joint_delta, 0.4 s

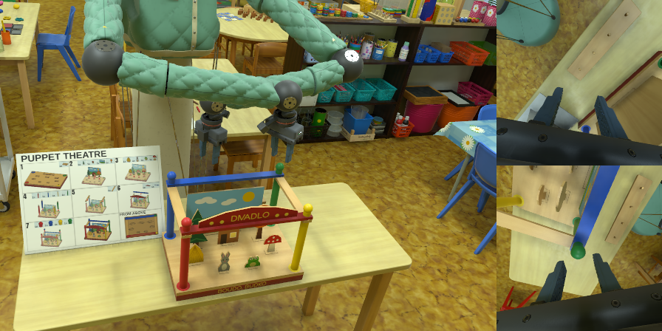R joints 75 10 -92 88 -101 79 137, 726 199 308, -6 11 -99, -86 -51 -1, 43. L joints 65 34 -98 119 60 -82 25, 547 22 213, 0 0 -100, 90 44 0, 51. Torso joints 911. Camera 1790 -392 1006, -77 35 -53, 35 93 11

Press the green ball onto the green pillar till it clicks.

R536569525604534539530564 L541580521600545468501499
